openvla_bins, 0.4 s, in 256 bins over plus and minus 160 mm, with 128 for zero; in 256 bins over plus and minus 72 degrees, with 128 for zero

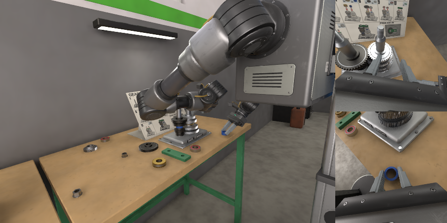R 331 115 959, -65 75 6, -16 -21 96, 35. L 167 1 920, -23 45 87, 94 -12 31, 52. Base. Camera 358, -6 -97 -22

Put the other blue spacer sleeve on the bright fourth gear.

121 75 118 128 128 128 1 126 176 105 129 152 133 184 128 128 128
